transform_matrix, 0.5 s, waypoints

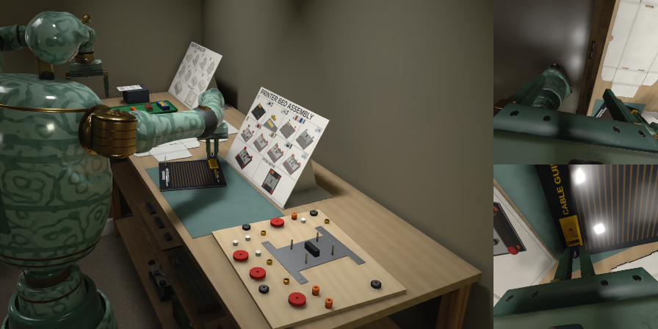R 646 -119 30, 0 1 -100, -68 74 0, 15. L 463 286 239, 0 0 -100, 78 -62 0, 110. Base. Camera -659 -1074 720, 78 48 -41, 53 -85 1
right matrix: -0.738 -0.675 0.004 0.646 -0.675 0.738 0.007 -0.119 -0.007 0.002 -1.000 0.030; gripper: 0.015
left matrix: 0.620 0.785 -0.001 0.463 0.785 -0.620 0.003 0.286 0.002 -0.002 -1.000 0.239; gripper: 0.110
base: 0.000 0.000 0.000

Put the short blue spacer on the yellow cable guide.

right matrix: -0.738 -0.675 0.004 0.647 -0.675 0.738 0.006 -0.119 -0.007 0.002 -1.000 0.025; gripper: 0.029
left matrix: 0.620 0.785 -0.001 0.463 0.785 -0.620 0.003 0.286 0.002 -0.003 -1.000 0.239
